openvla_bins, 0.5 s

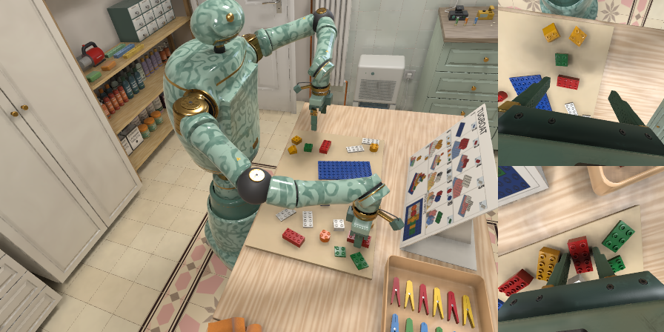R 333 213 892, 13 72 68, -46 65 -61, 43. L 278 -187 1181, 13 72 68, 46 -65 61, 110. Base. Camera 834, -13 -72 -68

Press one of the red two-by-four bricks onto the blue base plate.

127 119 122 128 128 128 47 128 128 128 128 128 128 255 128 128 128
